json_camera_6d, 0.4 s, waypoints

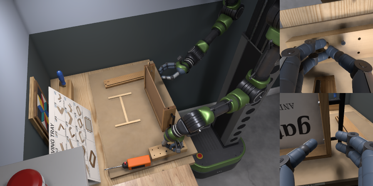R 132 -111 1359, -95 30 5, -21 -75 62, 31, tips 0 -25 145, 12 24 146, -12 24 147. L 154 261 1124, 3 64 77, -100 4 0, 0, tips 0 8 144, 12 -9 147, -12 -2 144. Base. Camera 1951, -3 -64 -77
{"right": {"position": [0.132, -0.111, 1.359], "rotation": [-0.230, -0.581, -0.781, -0.207, -0.755, 0.622], "gripper": 0.031, "thumb": [0.000, -0.025, 0.145], "index": [0.012, 0.024, 0.146], "middle": [-0.012, 0.024, 0.147]}, "left": {"position": [0.154, 0.261, 1.124], "rotation": [0.033, 0.767, -0.641, -0.999, 0.042, -0.001], "gripper": 0.000, "thumb": [0.000, 0.008, 0.144], "index": [0.012, -0.009, 0.147], "middle": [-0.012, -0.002, 0.144]}, "base": [0.000, 0.000, 0.000]}

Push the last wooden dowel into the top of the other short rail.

{"right": {"position": [0.132, -0.111, 1.359], "rotation": [-0.228, -0.582, -0.781, -0.207, -0.754, 0.623], "gripper": 0.032, "thumb": [0.000, -0.025, 0.145], "index": [0.012, 0.024, 0.147], "middle": [-0.012, 0.024, 0.147]}, "left": {"position": [0.154, 0.254, 1.115], "rotation": [0.033, 0.767, -0.641, -0.999, 0.042, -0.001], "gripper": 0.000, "thumb": [0.000, 0.002, 0.142], "index": [0.012, 0.000, 0.143], "middle": [-0.012, -0.001, 0.143]}, "base": [0.000, 0.000, 0.000]}
